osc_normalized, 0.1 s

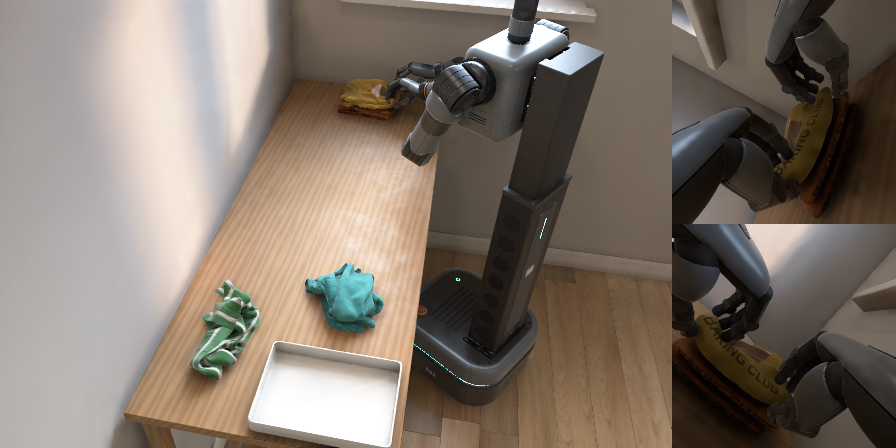R 590 -205 75, 53 30 -79, 63 48 61, 24, tips 17 27 123, 25 67 125, 6 68 124, -14 63 121. L 538 -99 76, 53 32 -79, -85 20 -49, 23, tips 17 -28 124, 25 -68 125, 6 -67 124, -14 -62 121. Base. Camera -705 1441 1208, 53 -53 -66, -70 -71 1

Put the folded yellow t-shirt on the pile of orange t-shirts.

[-0.031, -0.007, 0.019, -0.015, 0.030, -0.013, 0.35, 0.000, 0.000, 0.000, 0.000, 0.000, 0.000, 0.000, 0.000, 0.000, 0.000, 0.000, 0.000, -0.026, -0.003, 0.017, -0.019, 0.026, -0.012, 0.54, 0.000, 0.000, 0.000, 0.000, 0.000, 0.000, 0.000, 0.000, 0.000, 0.000, 0.000, 0.000, 0.000, 0.000, 0.000]
